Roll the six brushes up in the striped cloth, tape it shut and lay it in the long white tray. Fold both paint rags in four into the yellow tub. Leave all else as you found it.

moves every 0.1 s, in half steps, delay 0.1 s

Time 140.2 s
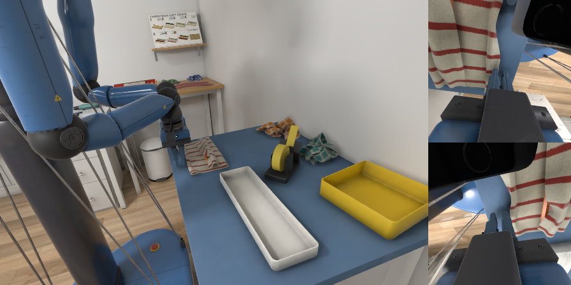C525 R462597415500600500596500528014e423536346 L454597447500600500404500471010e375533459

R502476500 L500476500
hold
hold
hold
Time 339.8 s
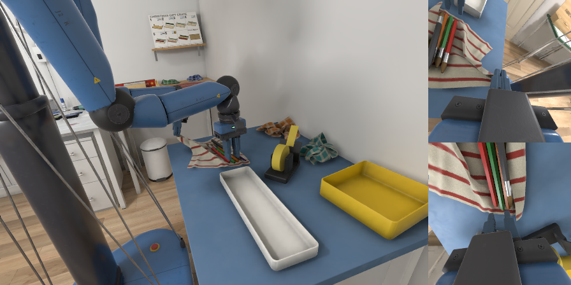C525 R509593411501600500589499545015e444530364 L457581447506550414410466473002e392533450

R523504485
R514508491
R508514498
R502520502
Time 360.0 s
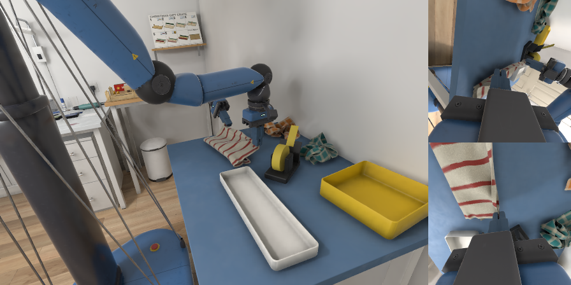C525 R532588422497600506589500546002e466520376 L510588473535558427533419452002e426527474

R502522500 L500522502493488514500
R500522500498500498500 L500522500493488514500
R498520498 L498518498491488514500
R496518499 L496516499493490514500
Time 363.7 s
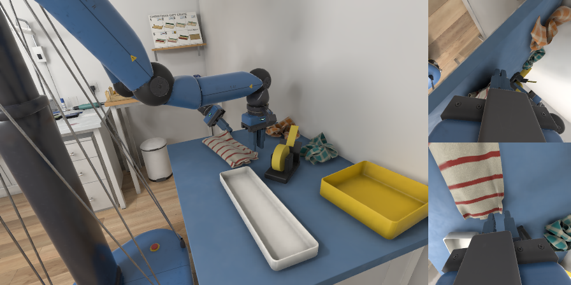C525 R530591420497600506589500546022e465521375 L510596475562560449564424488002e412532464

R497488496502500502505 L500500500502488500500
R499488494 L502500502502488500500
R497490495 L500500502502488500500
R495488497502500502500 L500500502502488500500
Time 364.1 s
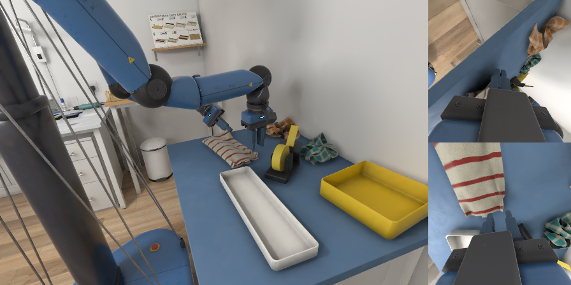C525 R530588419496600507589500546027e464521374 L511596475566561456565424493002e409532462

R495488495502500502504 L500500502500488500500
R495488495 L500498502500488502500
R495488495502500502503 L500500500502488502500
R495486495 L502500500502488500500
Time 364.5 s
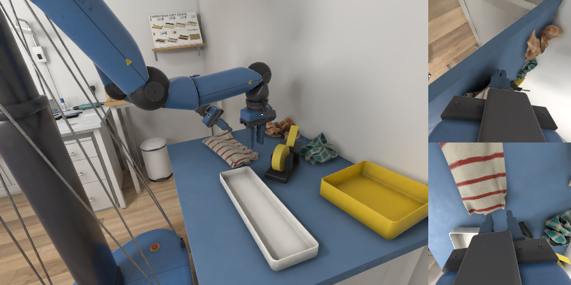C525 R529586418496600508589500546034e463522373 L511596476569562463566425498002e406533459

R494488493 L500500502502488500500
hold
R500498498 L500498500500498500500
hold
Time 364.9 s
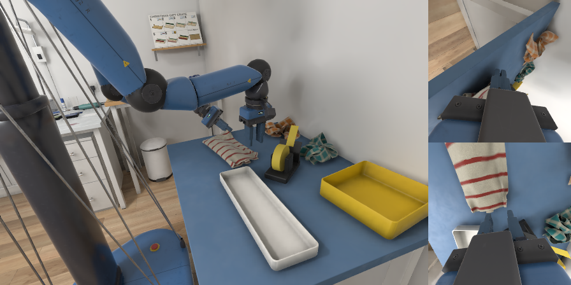C525 R528584417495599509589500546034e462523372 L511596476572562468566425501002e403533458

hold
L500500500500500500512
hold
hold
hold
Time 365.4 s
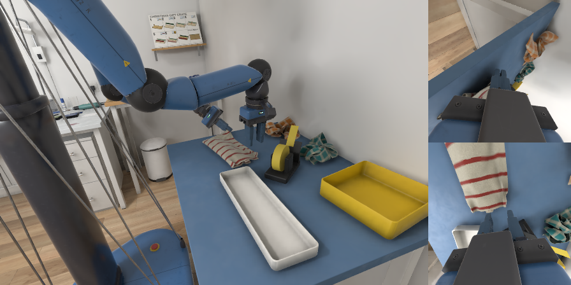C525 R528584417495599509589500546034e462523372 L511596476572562468566425501002e403533458

hold
hold
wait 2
R498500498 L504500511
R495500497498500498500 L507500523
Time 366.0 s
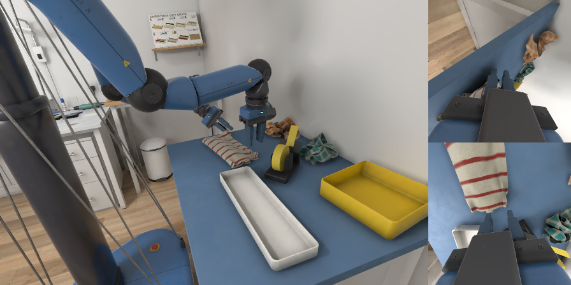C525 R528584417495599509589500546034e462523372 L511596476572562468566425502014e403533458

R493500497 L508498527
R494502499498500498497 L503500524
R491502498 L502500518
R491500496498500498500 L499498515500500502503
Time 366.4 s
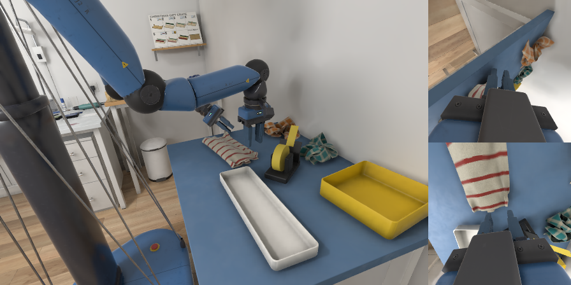C525 R527584417496600508589500546034e461524371 L512596481572562468566425502014e406533460

R491500494496500499500 L494486511500502508500
R491502494496500499500 L487474509498506513506
R491502496498500498500 L485466505497506517500
R491502496498500498500 L484464501499506516500
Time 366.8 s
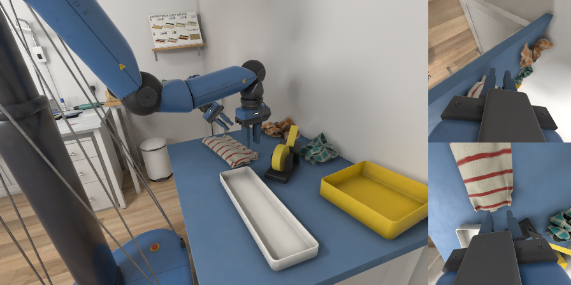C525 R525584415497600505589500546031e459525371 L511593484568565466570428501020e407532461

R493502497498500498500 L485474499504514511500
R495502497498500498500 L487488497507522505500
L489494496510526500500
R498500500 L489496496512528498500
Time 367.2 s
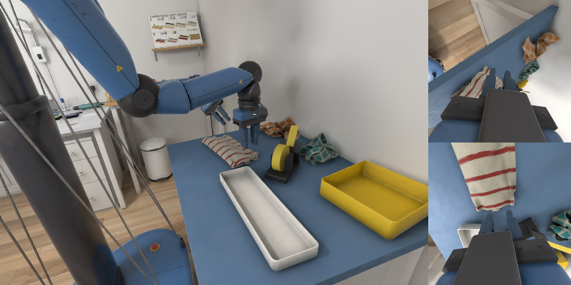C525 R524585415498600503589500546031e457525370 L508587484558572462575435491020e409532462

R496500501 L489496496511528496500
R496500499 L489498496510528498503
R498500498 L489496496510528498500
R500500498 L489496496512528498500
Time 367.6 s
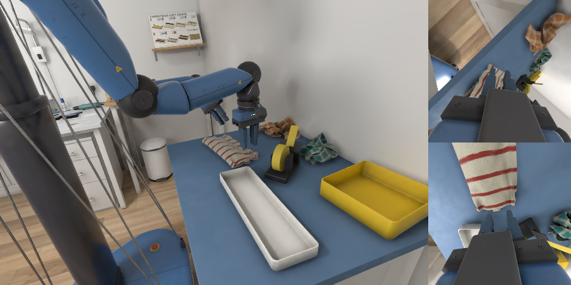C525 R523585415498600503589500546031e456526370 L505587483550574456570435470020e411532463

R498500498 L489498496512528498500
L489498496512528498500
R498500500498500500500 L489496496511526496500
L489496496511526496500
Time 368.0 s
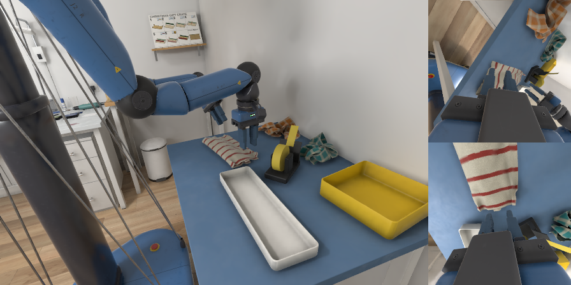C525 R523585414498600503589500546031e456526370 L503586482542578453560437450023e413531465

R498500498 L489498496512528498500
L491498496512528498500
L489498496512528498500
R500500500500500498500 L489498496512528498503
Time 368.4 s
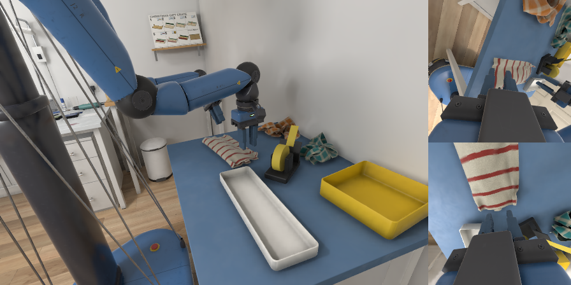C525 R522585414498600502589501546031e456526370 L500586481534581452545441433023e414531465

R498502498 L489498496512528498500
L491498496510528498500
L491498498512526498500
L491498498512528498500
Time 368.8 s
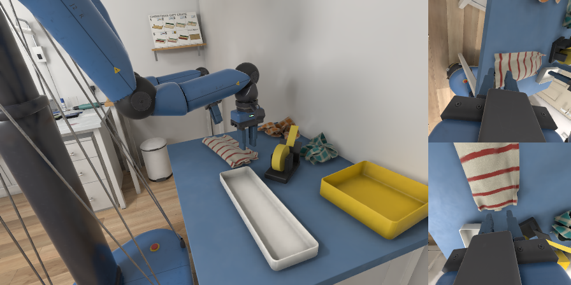C525 R522586414499600502589500546031e455526370 L498585480525584453528447420026e416531466

R498500500 L491500496512528498500
L491498496512528498500
R498500498 L491498496512528498500
L491500496512526498500
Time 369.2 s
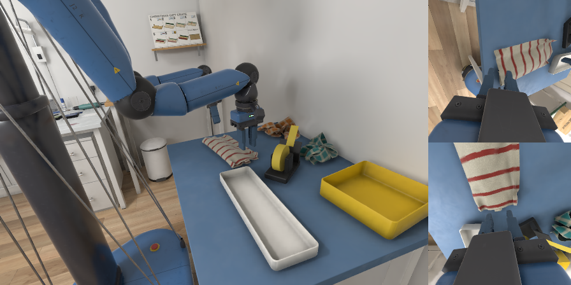C525 R522586414499600502589500546031e455526370 L496585479517588456509454411026e417531465

L491500494510526498500
R500500500498500500500 L491500496510528498503
L493498495512528498500
R498500500 L495498495512528498500
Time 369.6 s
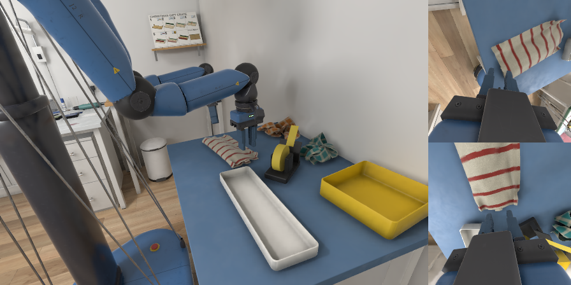C525 R522586414499600502589500546031e455526370 L494585478510592461489462408026e417531465

R498500498 L495500495512528498500
L493500493511528496500
L493500493511528496500
L494498493512528498500
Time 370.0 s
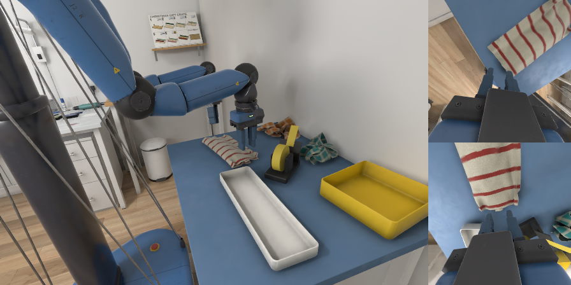C525 R522586414499600501589501546031e455526370 L493585477505595468468471410029e417531463

L496498493512526498500
R500500500500500498500 L496500493512526498500
L496500493512528498500
L496500493512528498500
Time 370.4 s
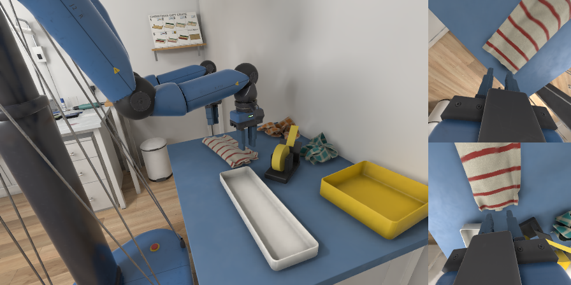C525 R522586414499600501589500546031e455526370 L492585476501597476449480416029e417531462

R498500498 L496500493512526498500
L498500490510528498503
L498500490509528496500
R500500500498500500500 L498500490511528496500
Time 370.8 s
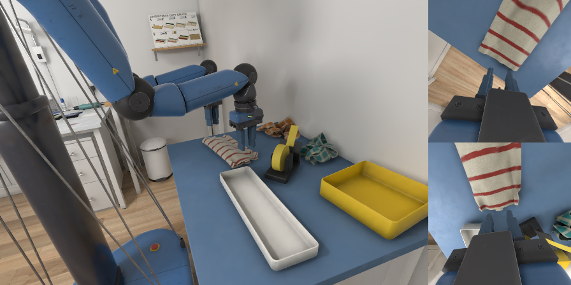C525 R521586414500600501589500546031e455526369 L491585474498599485432488428029e416531460

L500500490512528498500
R500500500 L502498489512526498500
L502498487512526498500
L500500488512526498500
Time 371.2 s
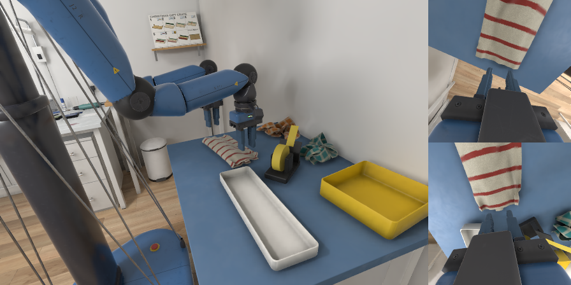C525 R521586414499600500589500546031e455526370 L492585472498600494418495444032e415532458

L498500492506516499500
hold
hold
R498510500 L500514498
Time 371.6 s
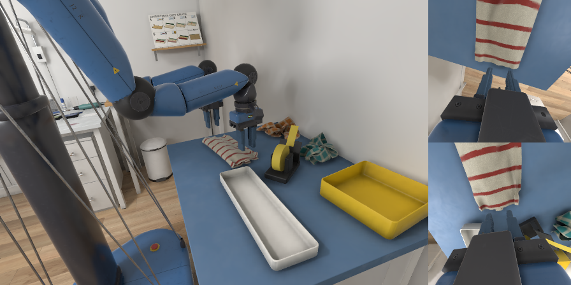C525 R521586414499600500589500546031e455526370 L491585470499600500411499454032e413532458

R498522500498500502500 L498528492
R498526500 L496530491498500502500
R498524500 L496528493
R498520498500500502500 L499524494498500502500
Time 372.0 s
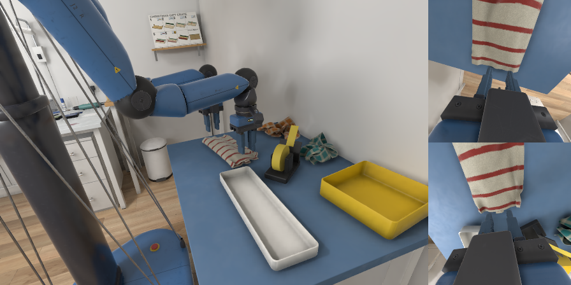C525 R521590414498600499589502546031e455526370 L491590469498600499411498454032e413532457

R498518498 L499520496
R500516500 L500516498
R500516500 L498516498
R500514500 L500516500
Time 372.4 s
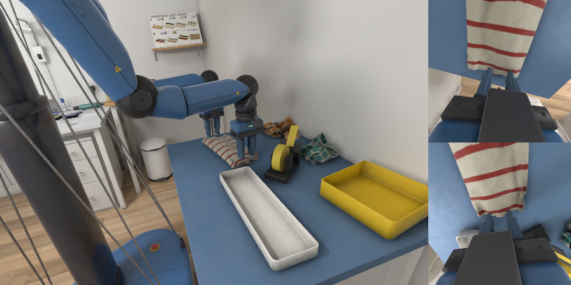C525 R521595414497600500589503546031e456526370 L491595468497600498411496454032e414532457

R500514500 L500514500
R500512500 L500512500
R500512500 L500512500
R500510500 L500508500
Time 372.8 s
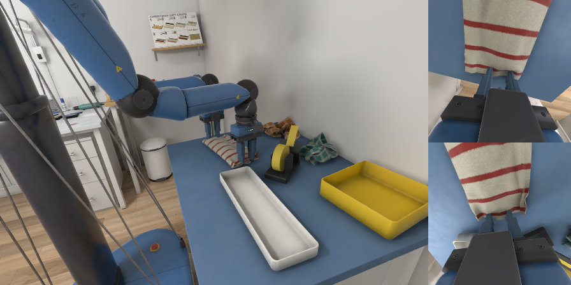C525 R521598414497600500589503546031e456526371 L491598468497600499411497454032e414532457

R500508500 L500504500
L500502500
hold
hold
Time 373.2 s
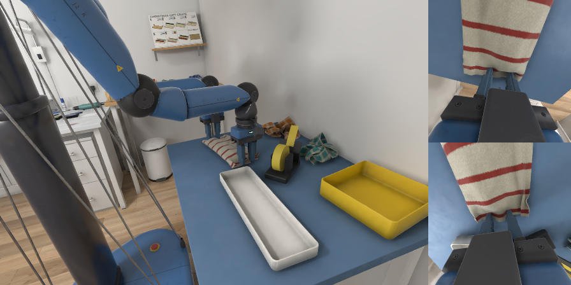C525 R521600414497600500589503546031e457525371 L491600468497600498411497454032e414532457

R500500500498498500500
hold
R500502500500500500500 L500504500
R498504500 L500508500
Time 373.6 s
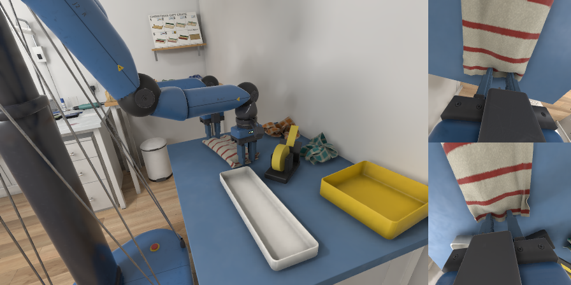C525 R521600414497600499588503547031e457525371 L491600468497600498411497454032e414532457

L500508498
R500502500 L498508498
L498508500
R500504500500500500496 L498506500500498500496
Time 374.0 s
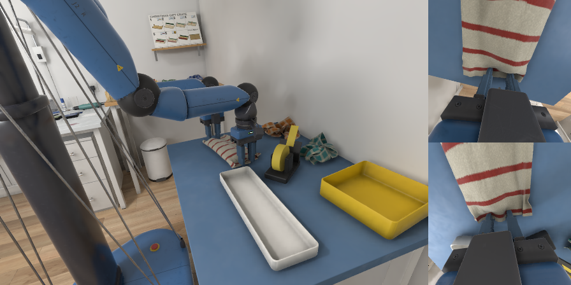C525 R521600414497600499588503547031e457525371 L491600468497600499411497454032e414532457

hold
hold
hold
hold
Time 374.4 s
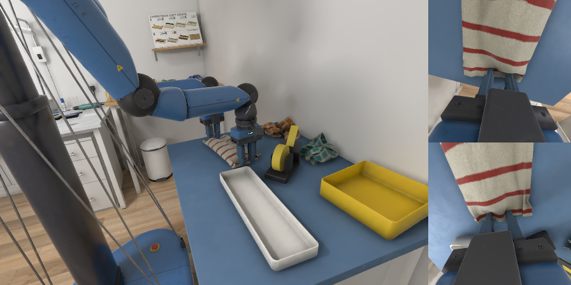C525 R521600414497600499588503547031e457525371 L491600468497600499412497453028e414532457

hold
hold
hold
hold
hold
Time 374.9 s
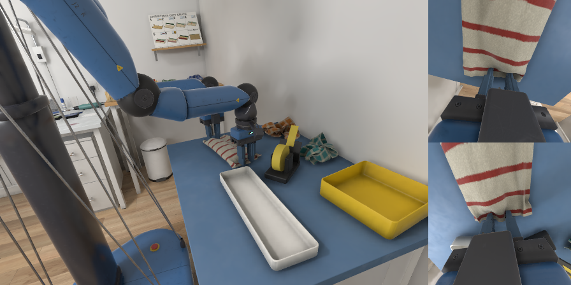C525 R521600414497600499588503547027e457525371 L491600468497600498412497453028e414532457

R502502500500500500496 L500506500500500502495
hold
hold
hold
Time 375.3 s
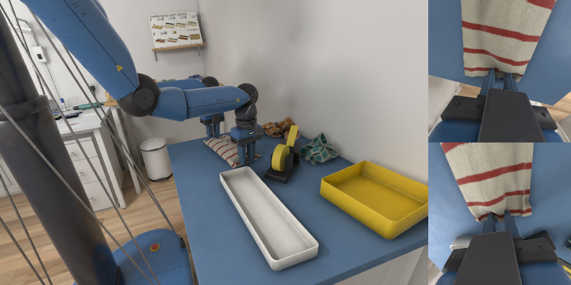C525 R521600414497600499588503547023e457525371 L491600468497600498412496453024e415532457

R500504500498500500496 L498506500500500500496
hold
R500502500500500500495 L500506500500500500495
hold
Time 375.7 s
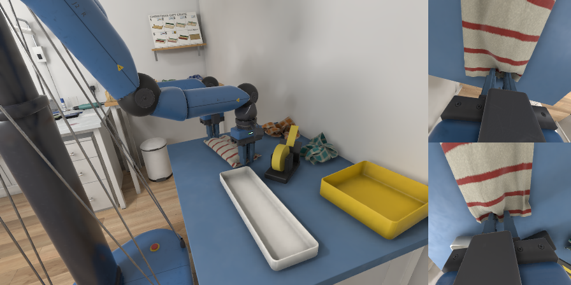C525 R521600414497600499588503547016e457525371 L491600468497600498412497454016e415532457

R502502500500500500496 L500506500500500500496
hold
R502504500500500500496 L498506502500500500496
hold
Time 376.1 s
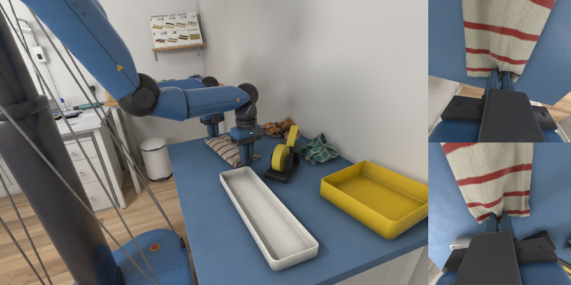C525 R521600414497600499588503547012e457525371 L491600467497600498411497454010e415532457

R500504500500500500494 L498506500502500502497
hold
L498508502
L498508502500500500500
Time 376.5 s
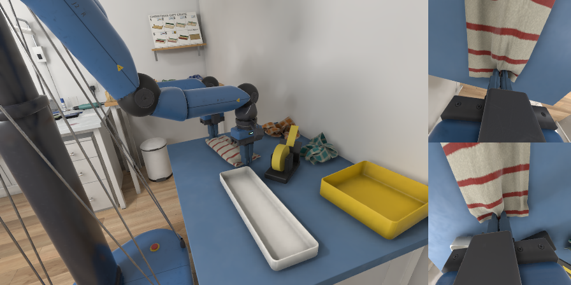C525 R521600414497600500588503547006e457525371 L491600468497600499411497454007e415532457

hold
hold
L498506500
hold
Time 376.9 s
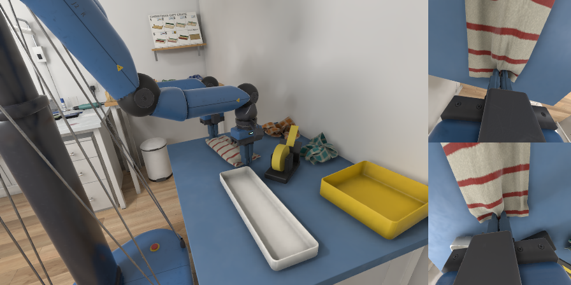C525 R521600414497600500588503547006e457525371 L491600468497600498411497454007e414532457

hold
L498508502
hold
hold
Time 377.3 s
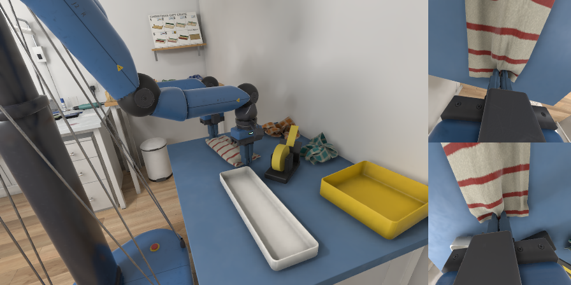C525 R521600414497600500588503547006e457525371 L491600468497600498411497454007e414532457

L498506500
R500506498
hold
L498508502
R500504498
hold
L498506500
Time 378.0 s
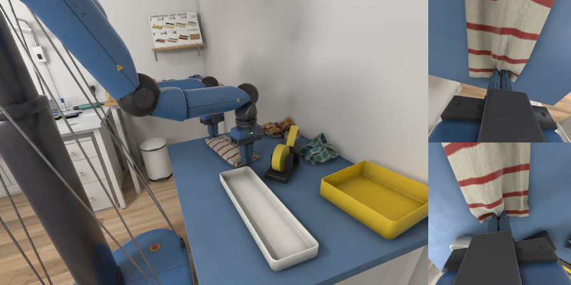C525 R521600414497600500588503547006e457525371 L491600468497600498411497454007e414532457

R500506500
hold
hold
L498508502
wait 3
L498506500
hold
hold
L498508502
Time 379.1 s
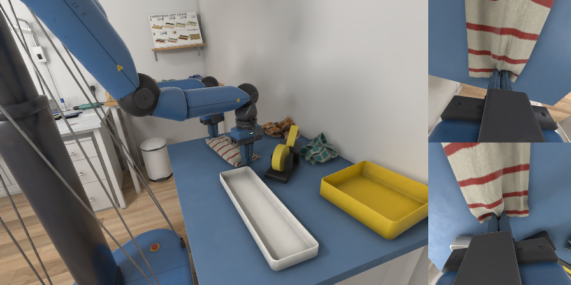C525 R521600414497600500588503547006e457525371 L491600468498600498411497454007e414532457

R500504498
hold
R502506500 L498506500
hold
R500506498
L498508502
R500504498
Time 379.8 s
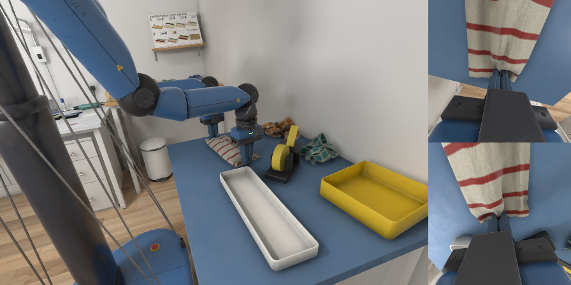C525 R521600414497600500588503547006e457525371 L491600468498600498411497454007e414532457

hold
hold
R500506498 L498506502
hold
hold
L498508500
hold
hold
L498506502
hold
R500504498 L498508500
hold
hold
R500506498 L498506502
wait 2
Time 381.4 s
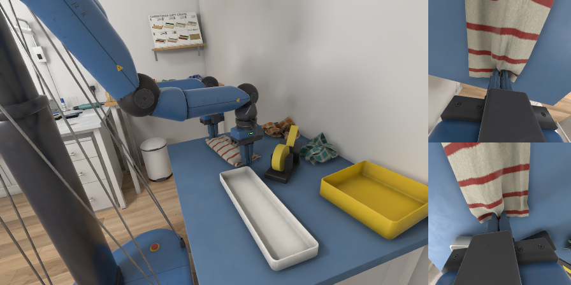C525 R521600414497600500588502547006e457525371 L491600468497600498411497454007e414532457

L498508500
hold
hold
L498506502
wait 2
R500502498498500498500 L498504502
R500498498 L498500502502500500500
R502494498500500498500 L496496503
